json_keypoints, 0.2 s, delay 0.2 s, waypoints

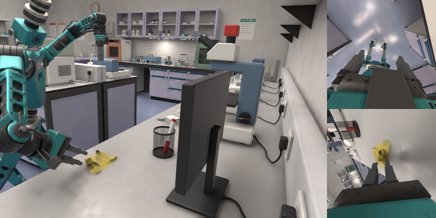R 314 -657 46, 68 47 -57, -47 -32 -82, 23. L 410 -11 316, 0 0 -100, 0 -100 0, 94. Camera 363 -1320 388, 31 91 -27, 95 -30 5
{"right": {"points": [233.1, -713.3, 114.5, 324.3, -650.5, 63.5, 304.1, -664.4, 28.3]}, "left": {"points": [409.8, -11.3, 436.4, 410.0, -68.4, 316.5, 409.8, 45.6, 316.4]}}

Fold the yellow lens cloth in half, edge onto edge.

{"right": {"points": [247.7, -703.6, 102.8, 339.5, -640.3, 52.8, 317.3, -655.6, 14.5]}, "left": {"points": [409.9, -11.2, 436.3, 410.0, -68.3, 316.4, 409.8, 45.7, 316.3]}}
